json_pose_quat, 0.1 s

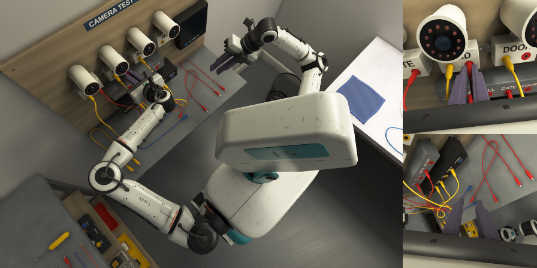R 451 -237 274, 40 42 -82, -58 -58 -57, 26. L 673 46 283, 94 1 -35, 1 -100 -1, 10. Base. Camera 107 223 1038, 22 -27 -94, -69 -72 4
{"right": {"position": [0.451, -0.237, 0.274], "rotation": [0.281, -0.883, 0.361, -0.109], "gripper": 0.026}, "left": {"position": [0.673, 0.046, 0.283], "rotation": [0.004, -0.820, -0.001, -0.572], "gripper": 0.010}, "base": [0.000, 0.000, 0.000]}

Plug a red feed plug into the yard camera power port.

{"left": {"position": [0.672, 0.046, 0.283], "gripper": 0.024}}
